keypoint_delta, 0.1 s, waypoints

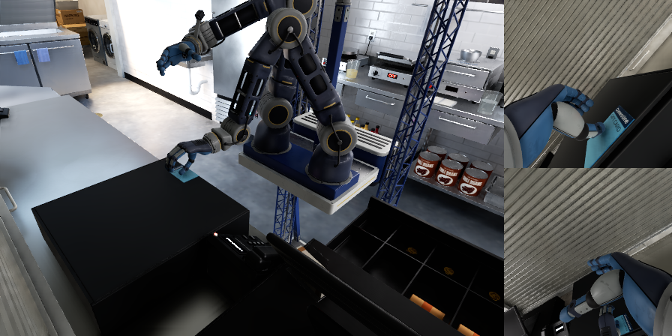R -186 212 870, 34 14 -93, -94 15 -31, 81, tips 13 -10 103, 18 89 104, 3 90 105, -11 90 102. L -204 496 782, -51 77 -39, 61 64 46, 34, tips 12 -17 104, 17 -63 105, 3 -64 105, -10 -64 102. Camera 634, 2 53 85, 100 -4 0

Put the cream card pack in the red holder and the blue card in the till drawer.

R501500500499500501499500501 L502501512502503502497497497t501506501i500500500m500500500r500500500
